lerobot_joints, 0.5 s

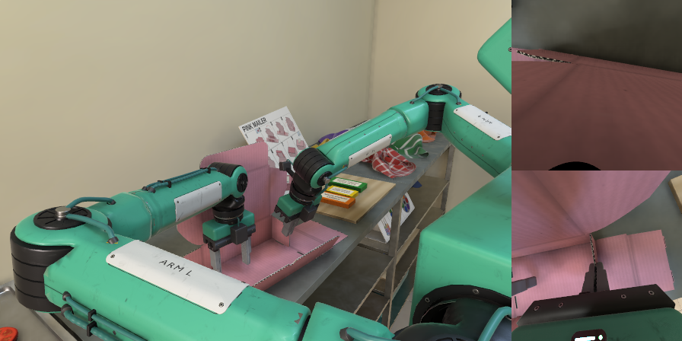R joints 110 33 -112 113 -103 70 -96, 594 -110 53, 40 0 -92, 0 -100 0, 2. L joints 98 26 -99 96 97 -84 69, 588 74 35, -1 0 -100, 0 -100 0, 70. Torso joints 494. Base. Camera 19 464 501, 73 -60 -33, -65 -76 -4
{"right_j1.pos": 109.8, "right_j2.pos": 32.7, "right_j3.pos": -111.8, "right_j4.pos": 113.1, "right_j5.pos": -103.3, "right_j6.pos": 69.6, "right_j7.pos": -96.3, "right_grip.pos": 2, "left_j1.pos": 98.1, "left_j2.pos": 26.5, "left_j3.pos": -99.0, "left_j4.pos": 96.2, "left_j5.pos": 96.8, "left_j6.pos": -83.9, "left_j7.pos": 69.0, "left_grip.pos": 64, "t1.pos": 493.8, "forward.pos": 0.0, "left.pos": 0.0, "turn_left.pos": 0.0}

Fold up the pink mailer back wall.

{"right_j1.pos": 108.8, "right_j2.pos": 32.4, "right_j3.pos": -112.4, "right_j4.pos": 112.7, "right_j5.pos": -103.8, "right_j6.pos": 69.1, "right_j7.pos": -96.5, "right_grip.pos": 0, "left_j1.pos": 104.6, "left_j2.pos": 38.6, "left_j3.pos": -96.4, "left_j4.pos": 110.7, "left_j5.pos": 101.8, "left_j6.pos": -88.6, "left_j7.pos": 72.0, "left_grip.pos": 64, "t1.pos": 493.6, "forward.pos": -0.1, "left.pos": 0.1, "turn_left.pos": 0.0}
